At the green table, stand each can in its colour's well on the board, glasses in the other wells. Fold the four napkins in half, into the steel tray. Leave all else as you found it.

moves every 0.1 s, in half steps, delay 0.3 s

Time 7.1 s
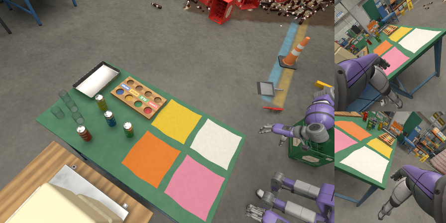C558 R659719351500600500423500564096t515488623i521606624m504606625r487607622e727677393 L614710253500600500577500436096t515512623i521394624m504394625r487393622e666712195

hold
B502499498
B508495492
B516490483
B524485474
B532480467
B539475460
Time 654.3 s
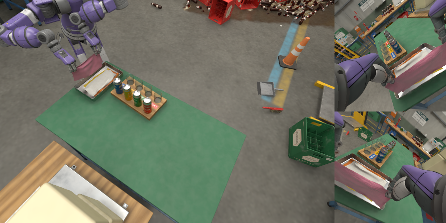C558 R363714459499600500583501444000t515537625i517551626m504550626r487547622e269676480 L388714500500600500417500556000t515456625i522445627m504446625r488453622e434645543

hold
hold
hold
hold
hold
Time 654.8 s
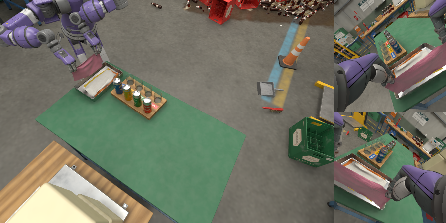C558 R363714459499600500583501444000t515537625i517551626m504550626r487547622e269676480 L388714500500600500417500557000t515456625i522445627m504446625r488453622e433645543

R500504500 L501504499
R501510499 L501510499499500499500
R501514499499502499500 L501514499
R503516497 L504518499
R506520497500500497500 L506520497499500499500e496504496
R508524497 L507524496
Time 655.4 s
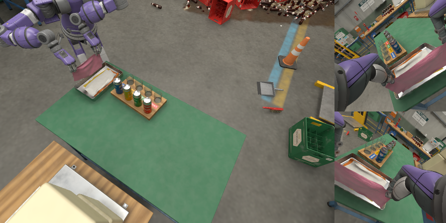C558 R363715459499600500583501444000t515537625i517551626m504550626r487547622e269676480 L389714499501600499417501556000t515456625i522445627m504446625r488453622e433646543

R508524494497500497500 L508524494499500496500
R510522493497500497500 L511522494
R511520491497500497500 L513520493497500497500
R514520491497500497500 L514518491497500497500
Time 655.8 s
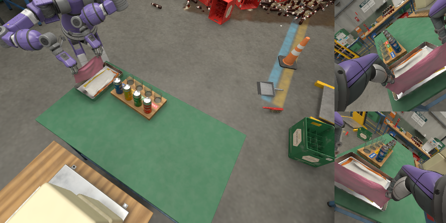C558 R364719458500600500582500443000t515537625i517551626m504550626r487547622e269678480 L390719499502600499418502557000t515456625i522445627m504446625r488453622e433647542

R514520491499500496500 L514520491497500497500
R516518490499500496500 L516520490497500497500
R516518490497500497500 L516518490
R517518491497500497500 L517518491499500496500
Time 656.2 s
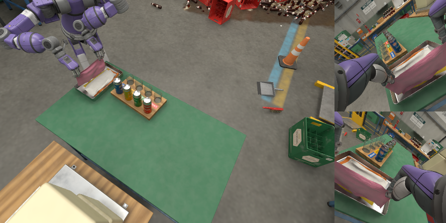C558 R367723456502600498582497443000t515537625i517551626m504550626r487547622e271680479 L393723497504600497418505556000t515456625i522445627m504446625r488453622e433650542

R517518491499500496500 L517516491
R516516490499500496500 L514516491499500496500
R516516490497500497500 L516516490496500496500
R516518490497500497500 L516518490496500496500
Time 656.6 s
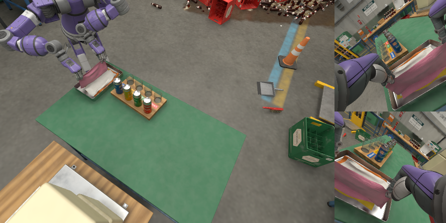C558 R371727454505600496582494444000t515537625i517551626m504550625r487547622e273683479 L396728495507600496418508556000t515456625i522445627m504446625r488453622e434652541

R516518490496500496500 L517518491497500497500
R516516490497500494500 L516516490499500496500e497502497
R516516490499500496500 L518516490499500496500
R516516490497500497500 L516516490497500497500
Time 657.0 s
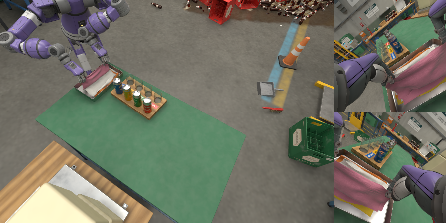C558 R374731452508600495582491444000t515537625i517551626m504550626r487547622e276685478 L400731493510599494418512556000t515456625i522445627m504446625r488453622e435655541

R517516489497500497500 L517516491497500497500
R518516490497500494500 L518516490497500497500e508524503
R516516490 L517516489497500494500e507530501
R517516491496500496500 L516516490497500494500e508526503
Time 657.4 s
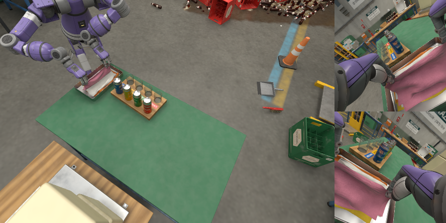C558 R378735450510599493582487444000t515537625i517551626m504550626r487547622e278688478 L403735490512599492418514556000t515456625i522445627m504446625r488453622e435656541

R516514490496500496500 L516516490496500496500
R516516490497500494500 L517518491496500496500
R517514489497500494500 L518514490497500494500
R518516490497500494500 L518516490497500494500e506522503
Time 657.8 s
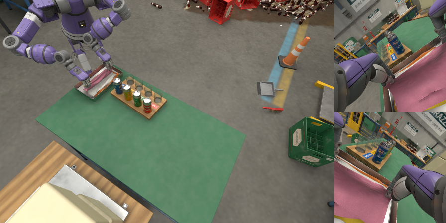C558 R382738447514599491581483444000t515537625i517551626m504550625r487547622e281691477 L407738488515598490419518556000t515456625i522445627m504446625r488453622e436661541

R514514491496500496500e510504499 L514514491e507528504
R513512493497500497500 L513512493497500497500e504524504
R508506494497500497500 L508506494497500497500e501514501
R504506496 L506506497
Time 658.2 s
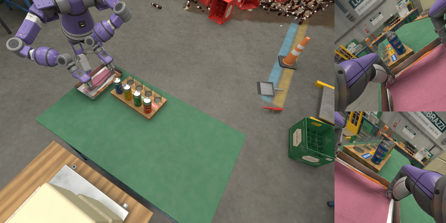C558 R386742445517598489581479445000t515537625i517551626m504550625r487547622e283693477 L411742486519597488420523555000t515456625i522445627m504446625r488453622e437665542

R501502499 L501502499499500499500
hold
hold
hold
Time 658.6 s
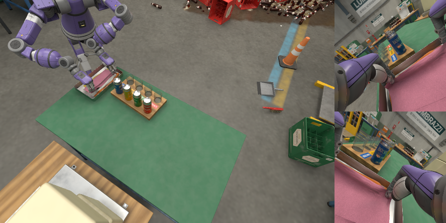C558 R388744444519597487580477445000t515537625i517551626m504550625r487547622e285694477 L413744485520597487420524555000t515456625i522445627m504446625r488453622e438668542

Rt502521492i503486495m500496497r500502500 Lt503477491i498515494m501504498r500499500
Rt501510496i503496498m500503499r500508501 Lt502492496i499506497m500498499r499492500
Rt500497499i503508500m500512500r500512500 Lt501509499i499493499m500492500r499483502
Rt498492500i501514501m500514501r500514500 Lt501515499i499491499m500490501r500488500
Rt499491500i501512498m500512501r500511500 Lt501516499i499490499m500491501r501491499
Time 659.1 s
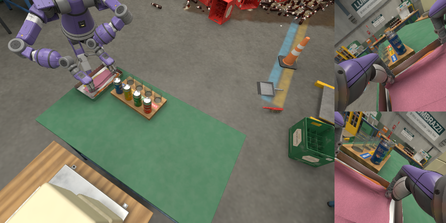C558 R388744444519597487580477445000t516537625i519551626m504549625r487548622e285694477 L413744484521597486420525555000t515456625i522445627m504446625r488452622e438668542

Ri500509499m500505500r500507500 Lt500510500i500495500m500496501r501496499
Rt500498500i500503499 Lt500503500m500499500
Ri500501500
hold
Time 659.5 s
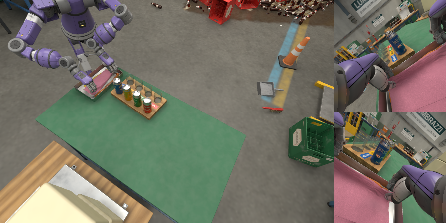C558 R388744444519597487580477445018t515530624i521563625m504564625r487563622e285694477 L413744484521597486420525555019t515470624i521436625m504435625r488438622e438668542

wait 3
R500496500 L500496500
R500488500 L500488500501500501500
R500478500501500501500 L500478500
R500470500 L500472500501500501500
R500462500503500503500 L500464500501500501500
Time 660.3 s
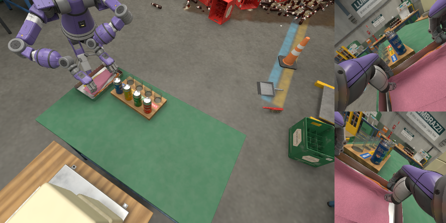C558 R388743444519597487580477445020t515529624i521565625m504564625r487565622e285694477 L413743484521597486420525555020t515471624i521436626m504435625r488436622e438668542

R497456500 L499454501503500503500e504466507
R494454503503500503500 L494452503503500506500
R490452507503500506500 L489450506503500506500
R486454509504500507500 L487456510503500506500
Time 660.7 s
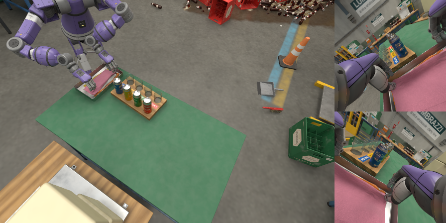C558 R388737444518598488580478445020t515529624i521565625m504564625r487565622e285691476 L413737484520597487420524555020t515471624i521436626m504435625r488436622e439664544

R482454510504500507500 L483456511504500507500
R479458513504500507500 L479458513507500507500
R477458514506500508500 L476458513506500508500e499474504
R479462513506500508500 L479462513504500507500e494472503
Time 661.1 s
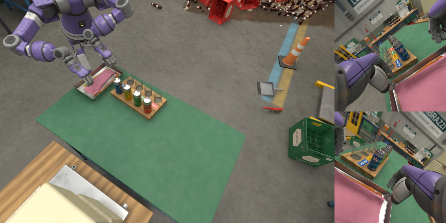C558 R385727445515598490581482444020t515529624i521565625m504564625r487565622e284686475 L411727486516598489419519556020t515471624i521436626m504435625r488436622e441658546

R482468513504500507500 L482468510503500506500
R486476509 L486474509503500503500
R490486507503500503500 L490484507503500503500
R494488503 L494490503
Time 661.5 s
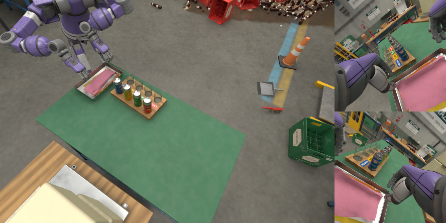C558 R380718448509599494582489444020t515529624i521565625m504564625r487565622e282681475 L406718489510599493418513556020t515471624i521436626m504435625r488436622e441653547

R497494500501500501500 L499496501501500501500
hold
hold
hold
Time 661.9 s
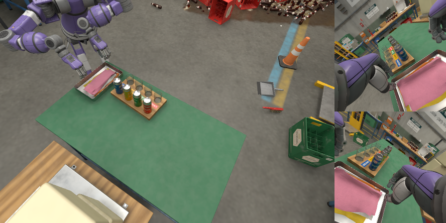C558 R378714450507600495582492443020t515529624i521565625m504564625r487565622e281679475 L404714490508599494418510556020t515471624i521436626m504435625r488436622e440650547

R507510499 L503510494
R514522500499498499500 L506522489
R521536499 L510536482500498500500
R527544498499498499500 L515544476
R530548498 L517548474499498499500
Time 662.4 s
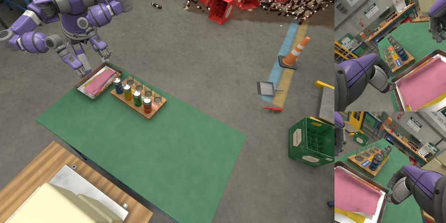C558 R378715449506600496582492443020t515529624i521565625m504564625r487565622e281679475 L404715490508600495418510556020t515471624i521436626m504435625r488436622e440651547

R527548498499498499500 L515546476
R524550498 L513550479e496528490
R521552499500498497500 L513552482499498501500e491524489
R516554499 L510552487
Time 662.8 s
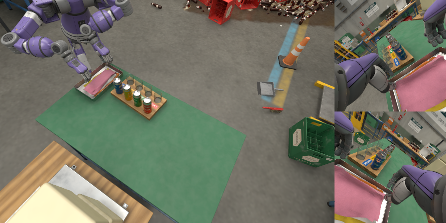C558 R384723449507600495583491445020t515529624i521565625m504564625r487565622e285683474 L407724485509600495417510555020t515471624i521436626m504435625r488436622e440657545

R511552497499500499500 L507550490
R504548499 L503548497
R503536500 L503536497
R501524499 L501524499
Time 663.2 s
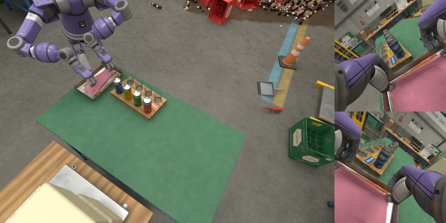C558 R388735449509599495583490446020t515529624i521565625m504564625r487565622e289689474 L409735481508599494417510554020t515471624i521436626m504435625r488436622e438663543

R501516499 L500518500
R500510500
hold
hold
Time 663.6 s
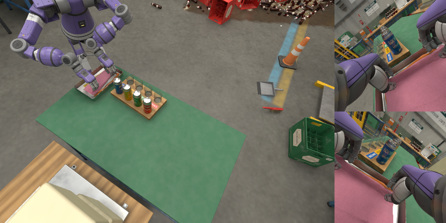C558 R389743448509599494583490446020t515529624i521565625m504564625r487565622e290693475 L410743481508600494417510554020t515471624i521436626m504435625r488436622e438668542

hold
hold
R500502500 L500504500
R499506501 L499508501
R499510501 L499510501
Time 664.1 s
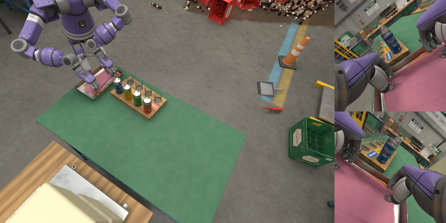C558 R389744448509599494583490446020t515529624i521565625m504564625r487565622e290693475 L410744481508599494417510554020t515471624i521436626m504435625r488436622e438669542

R497512500 L499512501
R497512500 L499512501
R499512501 L497512500
R499512501 L497510500
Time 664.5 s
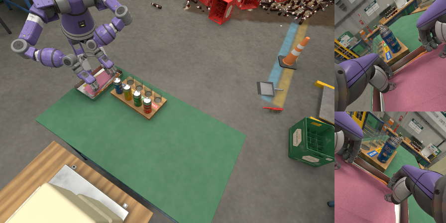C558 R389746448509599494583490446020t515529624i521565625m504564625r487565622e290694475 L410746481508599494417510554020t515471624i521436626m504435625r488436622e438670542

R497512503 L499512501
R499508501 L499510501e496500496
hold
hold
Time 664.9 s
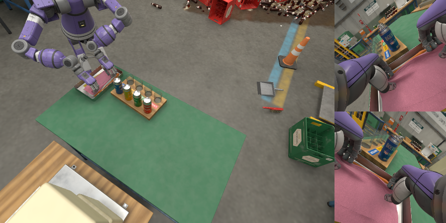C558 R389748449509599495583490446020t515529624i521565625m504564625r487565622e290695476 L409748481508600494417510554020t515471624i521436626m504435625r488436622e437672542

hold
hold
R500486500t500494500i500506500m500507500r500506500 L500484500t500505500i500495500m500495500r500494500
R500468500t500488500i500511500m500512500r500511500 L500468500t500511500i500489500m500489500r500489500
R497450500t500483500i500516500m500516500r500515500 L499450501500500497500t500516500i500484500m500484500r500485500
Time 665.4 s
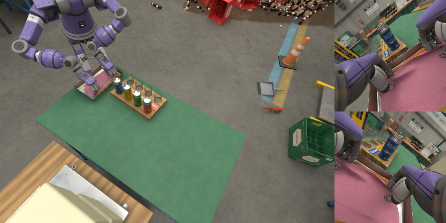C558 R389749449509599494583490446020t515529624i521565625m504564625r487565622e290695476 L409749481508599494417510554020t515471624i521436626m504435625r488436622e437672541

R493438501t500482500i500517500m500517500r500517500 L496438504t500518500i500483500m500483500r500484500
R487430504t500482500i500518500m500518500r500519500 L490430507t500518500i500482500m500482500r500482500e501454504
R483432509t500482500i500517500m500518500r500518500 L484434513t500518500i500482500m500482500r500481500e503456506
R475436511t500482499i500518500m500518500r501515499 L480436517t500518500i500484500m500482500r500482499e497458503
